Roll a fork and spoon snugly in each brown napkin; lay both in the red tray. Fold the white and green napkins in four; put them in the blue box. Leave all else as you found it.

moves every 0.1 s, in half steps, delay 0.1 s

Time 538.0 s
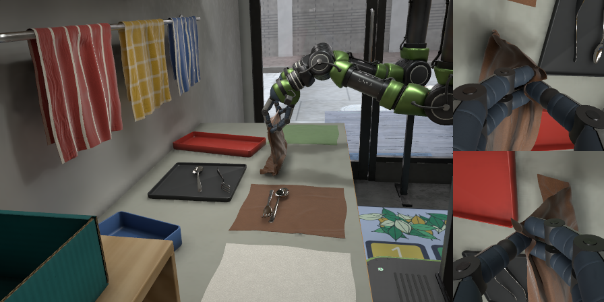C519 R544589603464593509586537465000t500494645i512505647m488505647e663566609 L531589548464593509407463509000t500506646i512496648m488496647e639566501

R552560494497500486500 L551562490496498484500
R556558493497500486500 L554558487496500484500
R559554490497500486500 L558554486496500484500
R561552490496500484500 L560552486495500487500
R561552490496500484500 L562552485495500487500
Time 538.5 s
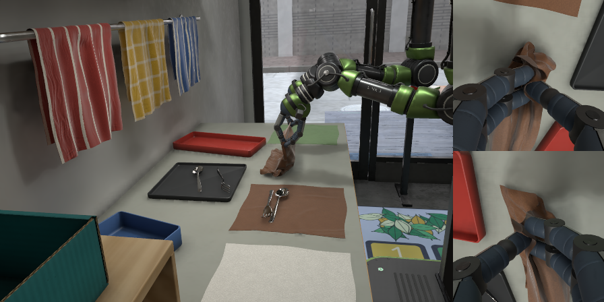C519 R556602600473596506589527464000t500494645i512505647m488505647e670566610 L542602545474596507404474510000t500506646i512496648m488496647e645565498

R562552492496500484500 L562554485495500487500
R562552492497500486500 L562554485494500485500
R562552492497500486500 L560552486497498486500
R557546491497500486500 L558546486497498486500
R554538493497500488500 L554538487497500486500
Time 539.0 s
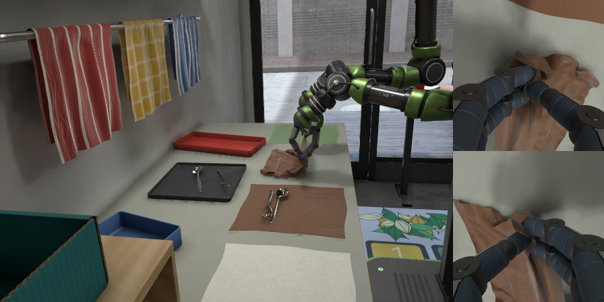C519 R568612597483598504592517464000t500494645i512505647m488505647e677565612 L554612542483598504402483510000t500506646i512496648m488496647e652564493

R552532494497500488500 L553532490495500487500
R552530494497500488500 L551530490495500489500
R550530494497500488500 L551530488495500489500
R550530494497500488500 L551530488497500488500
R550530492497500488500 L551528488497500488500
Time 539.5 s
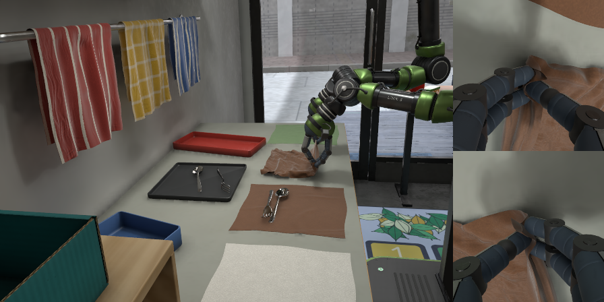C519 R578618595491600502593509463000t500494645i512505647m488505647e683564614 L564618540491600502401491510000t500506646i512496648m488496647e656563489

R552528492497500488500 L551528488495500489500
R552530494497500488500 L551528490495500489500
R548528495497500488500 L549528490495500489500
R534522498 L537522491
hold
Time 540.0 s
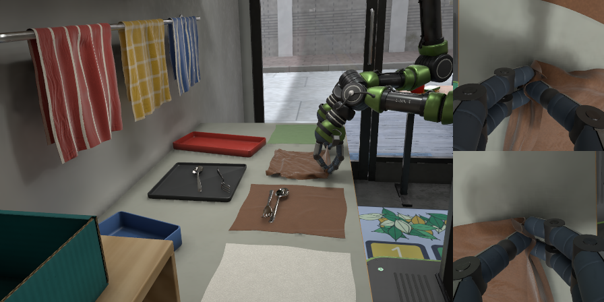C519 R587623592498600500593502463000t500494645i512505647m488505647e687563616 L574623538498600500401498511000t500506646i512496648m488496647e659562485

R511508504
hold
hold
hold
hold
L504504501
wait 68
R507506504 L508508498
R513510503 L514512497
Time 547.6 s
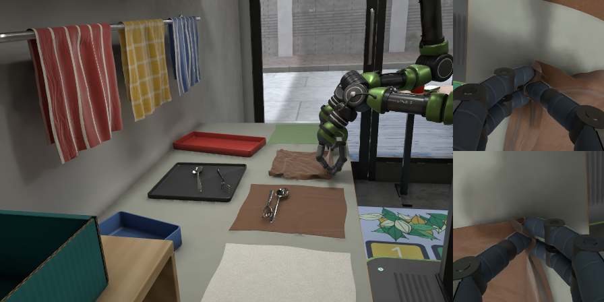C519 R589624592499600500593501463000t500494645i512505647m488505647e688563617 L575624537499600500401499511000t500506646i512496648m488496647e660562484

R517514502 L518514496
R517514502m500486493 L520514497i500515493m500515493
R517512502t500509495i500493496m500493496 L518512498t500490494i500508495m500507495
R517508502t500494499i500507499m500507499 L518508496t500505498i500493498m500493498
R519506502t500484500i500513499m500516499 L518506496t500516499i500487499m500487499
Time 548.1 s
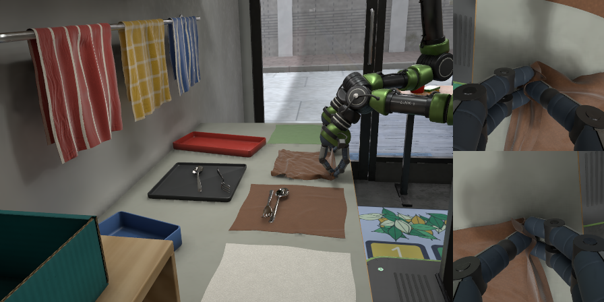C519 R591625591499600500593501463000t500494645i512505647m488505647e689562618 L577625537499600500401499511000t500506646i512496648m488495647e661561482

R516504500t500482501i500517500m500517500 L518504498t500518500i500482499m500482500
R516504498 L518504500t500515501i500485500
R514504499t500494500m500506500 L518504500t500506501i500491501m500492501
R515504501i500503500 L516504500
R515502501 L516502500i500499500
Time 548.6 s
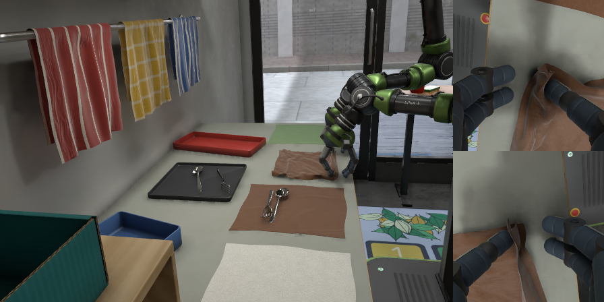C519 R594626591499600500593500463028t500477646i512522647m488522647e691562619 L580626536500600499401500511028t500524645i512479646m488478646e663560480

R515502501 L516502500
R515500501 L515500501i500501500
R508484506 L508484500500498498500
R501464512 L498464500
R494450518 L492450502500496500500
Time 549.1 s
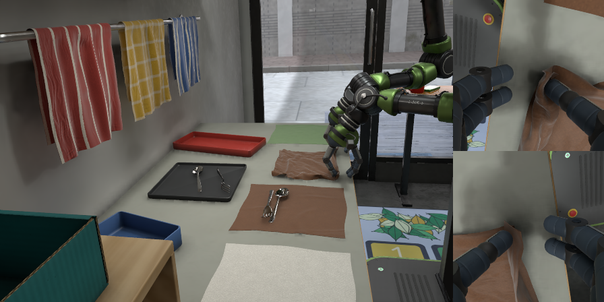C519 R597625590499600500593501463029t500477645i512522647m488522646e693561621 L583626535500600499401500511029t500524646i512478647m488478647e664559478

R492444520 L488444503500496500500
R491444521 L491442504500496500500
R492446518 L490446502500496500500
R493462514 L495462503
L497480503
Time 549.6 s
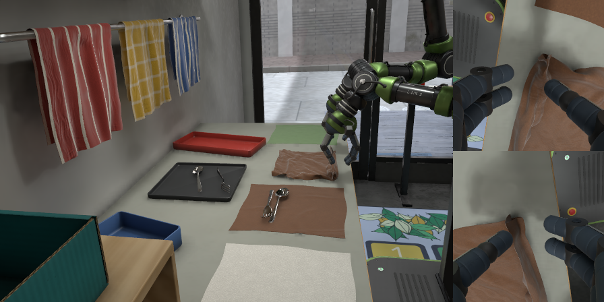C519 R596615593499600500593501463029t500477645i512522647m488522646e694561619 L581615535500600500400500508028t500524646i512478647m488478647e664560480

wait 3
R501502504
hold
hold
R499502506
hold
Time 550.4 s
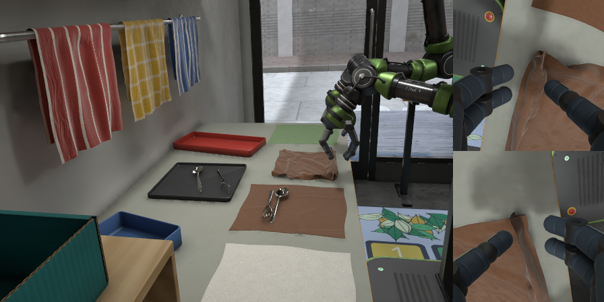C519 R595611594499600500593500463029t500477645i512522647m488522646e694561619 L580611535500600500400500507028t500524646i512478647m488478647e663560480

L501502506
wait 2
L503502503
Li500499500
Lt500507502i500492502m500493502
Lt500523504i500476504m500477504
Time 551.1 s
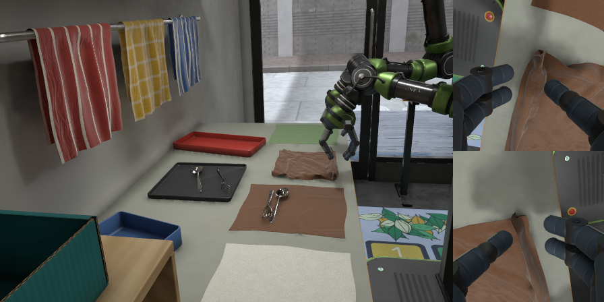C519 R595611595499600500593500463029t500477645i512522647m488522646e694561618 L580611535500600500400500507028t500524646i512478647m488478647e663560480

Lt500537503i500464503m500459502
Lt500543498i500456498m500457498
Lt500532496m500471496
Lt500519496i500481496m500483496
hold
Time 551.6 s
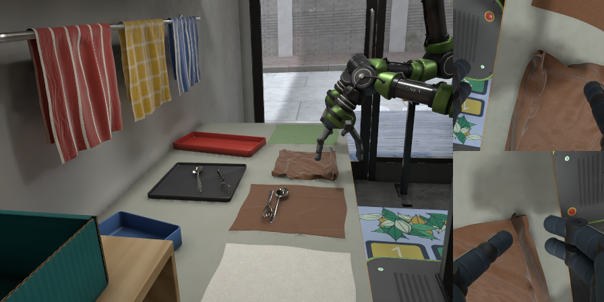C519 R595611595499600500593500463029t500477645i512522647m488522646e694561618 L580611535500600500400500507117t500568648i512434649m488434649e663560480

Li500497499
Rt500499500i500501500m500501500 L499502502t500496499i500503499m500504499
R494500510 L479500505500498500500t500488500i500511500m500512500
R489498515t500498500i500502500m500502500 L456498506
R484498520 L438496508500496500500t500489500i500511500m500511500
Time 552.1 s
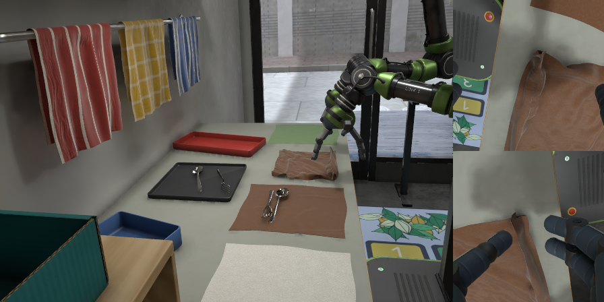C519 R595611595499600500593500463030t500476645i512523647m488523646e694561618 L579611535500600500400500507122t500571646i512431647m488432647e663560481

R482498521t500498500i500502500m500503500 L432494508t500490499i500510499m500511499
R483496523t500498500i500502500m500502500 L430494508498496500500t500489499i500510499m500511499
R483496523t500497500i500503500m500503500 L430494508500496500500t500489500i500510500m500511500
R485496522t500498500i500502500 L430494508500496500500t500488499i500512499m500513496
R482496521t500498500i500503500m500502500 L430494508500496500500t500488494i500512495m500513492
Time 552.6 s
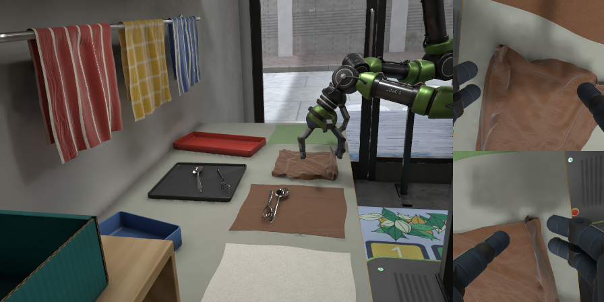C519 R591609598500600500593500463036t500473645i512526647m488526646e692562615 L565610536500600500400500504088t500553645i512447646m488449646e654564491

R482496521 L430494508498496500500t500488491i500512492m500513488
R482496521t500498500i500502500m500502500 L430494508498496500500t500486485i500514485m500513487
R485496522t500498500 L428494509500496500500t500488488i500512488m500511491
R485494522t500497500i500502500m500503500 L428494509500496500500t500489493i500510492m500511496
R485494522i500502500 L430494508500496502500t500490497i500509497m500509499
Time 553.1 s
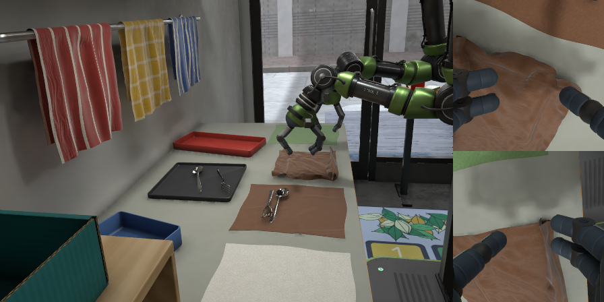C519 R587608602500600500593500463041t500470645i512528647m488528646e689563613 L550609538501600500400501501047t500533632i512468633m488470632e643566500

R484494520t500497500i500503500m500503500 L430494508500496502500t500494499i500506499m500505499
R485496522 L430494506499496502500t500494500i500505500m500505500
R484496520t500497500i500503500m500503500 L430494506498496500500t500495500i500505500m500504500
R482496521t500498500m500502500 L430494508500496500500t500499500i500501500m500501500
R482496521 L430494508500496500500t500497498i500503499m500503499
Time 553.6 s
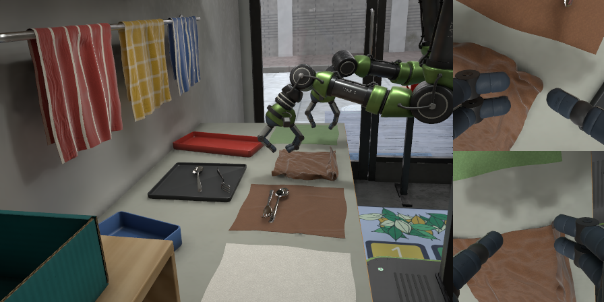C519 R583607606500600500593500463048t500467645i512531647m488532646e686563611 L535607539500600499400500498028t500523630i512477631m488479631e630565506

R482498521 L434498507502496501500t500498500i500503500m500501500
R479500517 L438504508t500497499i500503499m500502499
R479502515500498500500 L442508508502498501500t500495498i500504499m500504499
R477504514 L442510508502498501500t500500501i500501500m500500501
R477504516 L442512508504498501500t500501501m500500501
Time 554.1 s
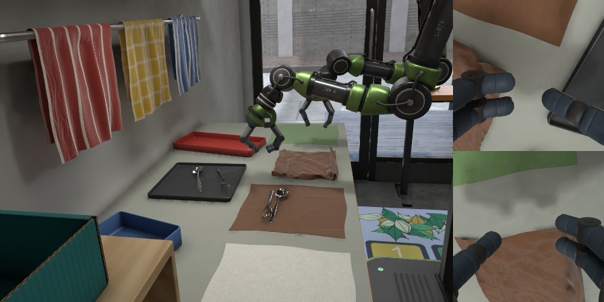C519 R579606609500600500593500463050t500466645i512533647m488533646e682564610 L521607540500600501400501496021t500519628i512481630m488481630e618563511

R477504514500498500500 L442512508504498501500i500499501
R477504514 L440510508504496501500m500499500
R477504514 L442510508
R477504514500498500500 L443510509504498501500
R477506516 L443512509504498501500
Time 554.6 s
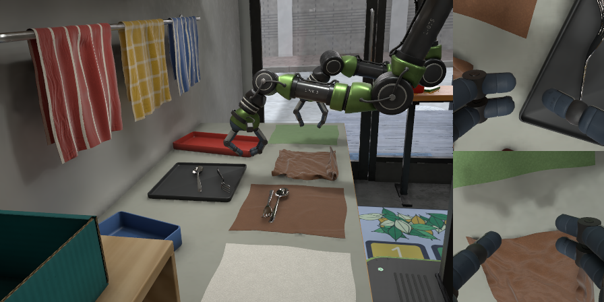C519 R574607611500600500593500465050t500466645i512533647m488533646e676565609 L509609541500600503400501494021t500520629i512481631m488481631e607559514

R477504516 L442510508
R477504516500498500500 L442510508503498503500
R478504513 L442510508505498503500
R477504514 L442510508
R477504514 L442510508504498501500
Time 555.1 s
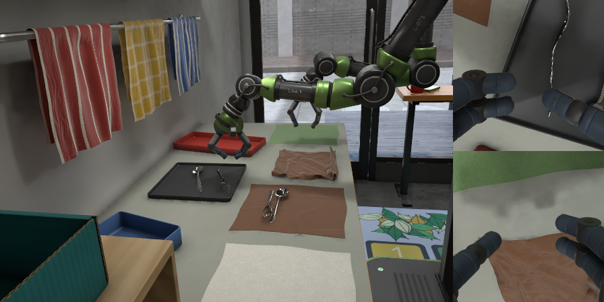C519 R568607614500600500594500466050t500466645i512533647m488533646e671566609 L495612543500600506400500493022t500520629i512481631m488481631e596554516

R477504514500498500500 L442510508
R477504514 L442510508504496501500
R477504514 L442512508
R477504514499498502500 L442512508504498501500
R477504514 L443510509504498501500
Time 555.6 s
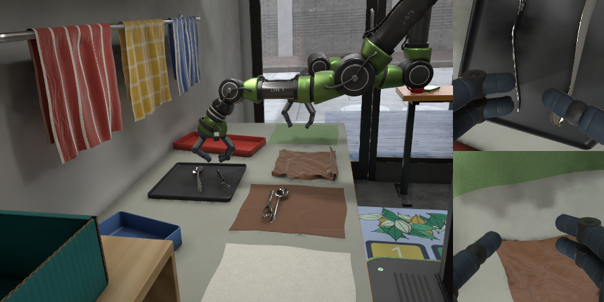C519 R563608616500600500594500467050t500466645i512533647m488533646e666566609 L483614544500600509400501491022t500520629i512481631m488481631e583546519

R479506515500498500500 L443510509
R479504515500498500500 L447508509502498501500
L464504504502498501500
R493502506
hold
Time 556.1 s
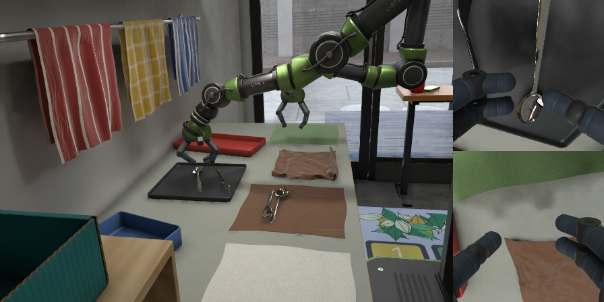C519 R558608619500600500595500468050t500466645i512533647m488533646e661566609 L471616546500599511401501490022t500520629i512481631m488481631e568530522

hold
hold
hold
hold
hold
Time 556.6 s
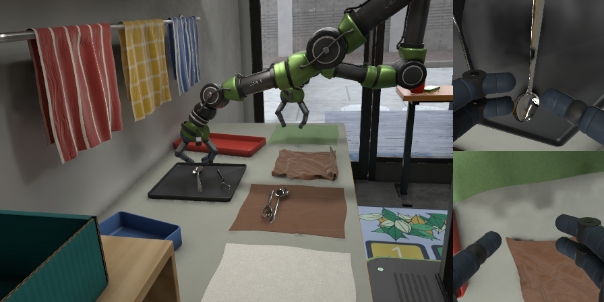C519 R558608619500600500595500468050t500466645i512533647m488533646e661566609 L470616546499599512401500489022t500520629i512481631m488481631e567529522

L506498501
L506496501
hold
hold
hold
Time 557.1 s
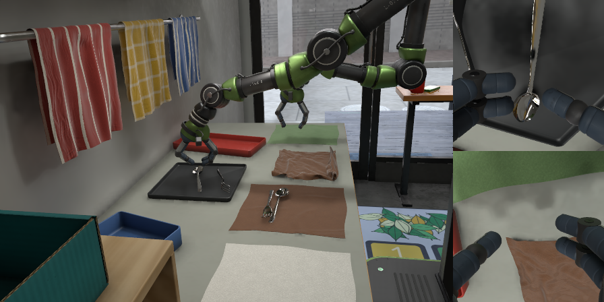C519 R558608619500600500595500468050t500466645i512533647m488533646e661566609 L470616546499599512401500489022t500520629i512481631m488481631e567530522

hold
R503506503 L504504501e491496490
R503520503e489516498 L504518501e491510490
R503538503e489534498 L504536501e491528490
R500554502e489548498 L504550501e489540490
R500558502e489554498 L504554501e491546490
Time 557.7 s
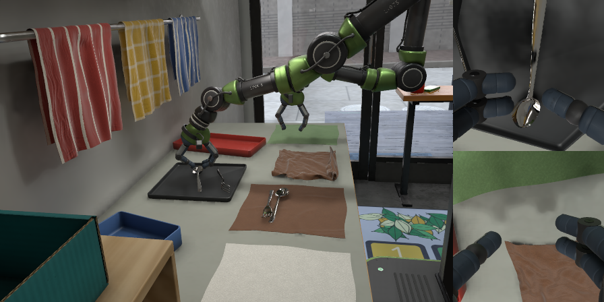C519 R558612619500600500595500468050t500466645i512533647m488533646e661568609 L470620546499599512401500489022t500520629i512481631m488481631e567532522

R500550502e489550498 L504548501e493546489
R502534501e490536500 L504532501e493532489
hold
hold
hold
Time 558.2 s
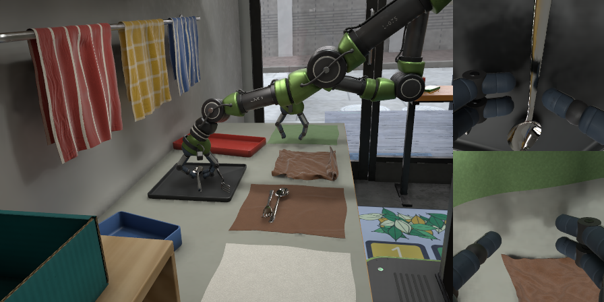C519 R558620619500600500595500468050t500466645i512533647m488533646e661577609 L470628546499599512401500489022t500520629i512481631m488481631e567541522

hold
hold
L503502503499500504500
L501504504499500506500
L500508502500500508500
L499508502500500508500
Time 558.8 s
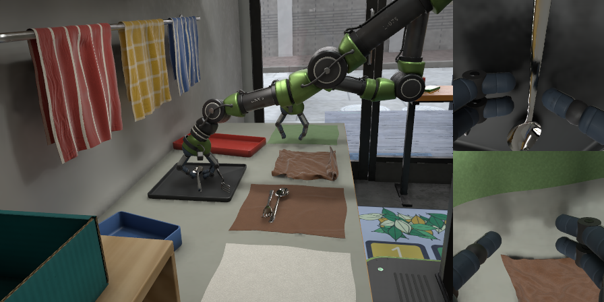C519 R558620619500600500595500468050t500466645i512533647m488533646e661577609 L470628546498599512401499489022t500520629i512481631m488481631e568542522

L499508502500500508500
L500508502500500508500
L500506502
hold
hold
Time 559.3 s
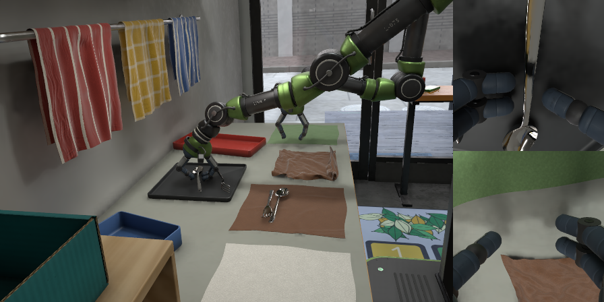C519 R558620619500600500595500468050t500466645i512533647m488533646e661577609 L469630546492599512401493489022t500520629i512481631m488481631e569543522

hold
hold
Lt500495500i500505500m500505500
hold
Li500505500m500505500
Lt500495500i500505500m500505500
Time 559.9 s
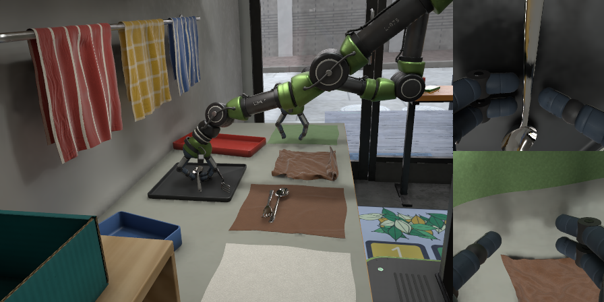C519 R558620619500600500595500468050t500466645i512533647m488533646e661577609 L469630546492599512401493489014t500516629i512485631m488485631e569543522

Lt500495500i500505500m500505500
Lt500495500i500505500m500505500
Lt500495500i500505500m500505500
Lt500501500i500500499m500505500
Lt500499499i500501499m500501499
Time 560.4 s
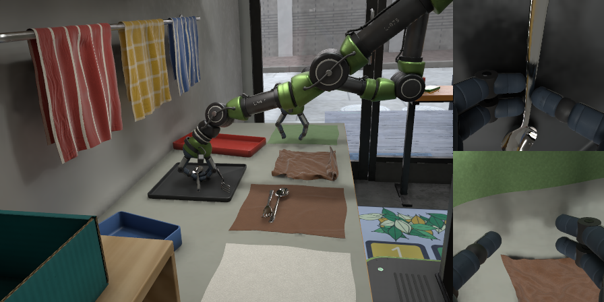C519 R558620619500600500595500468050t500466645i512533647m488533646e661577609 L469630546492599512401493489004t500511630i512490631m488490631e569543522

Lt500497498i500503498m500502498
Lt500495497
hold
hold
Lt500497499
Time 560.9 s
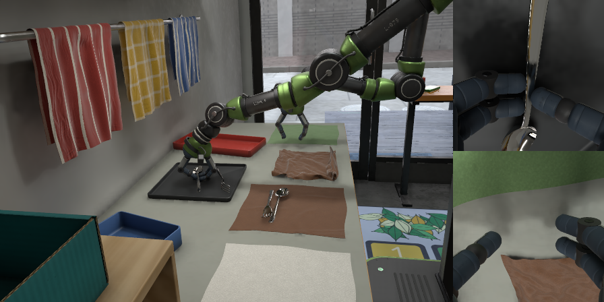C519 R558620619500600500595500468050t500466645i512533647m488533646e661577609 L469630546492599512401493489003t500511629i512490631m488491630e569543522

hold
hold
L504492501
L504484501
L504478501
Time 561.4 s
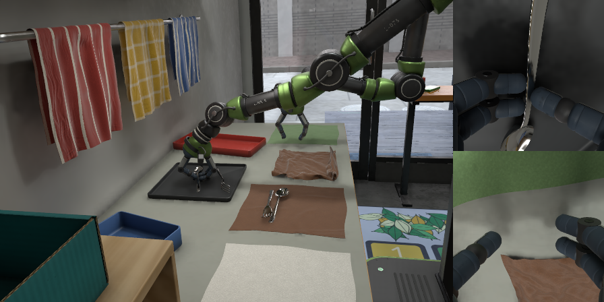C519 R558620619500600500595500468050t500466645i512533647m488533646e661577609 L469629546492599512401493489002t500510629i512490630m488491630e569543522

L506476501m500502499
L506476501t500498499i500502499m500502499
L507476503
L509474502
L511472504t500499500i500501500m500501500
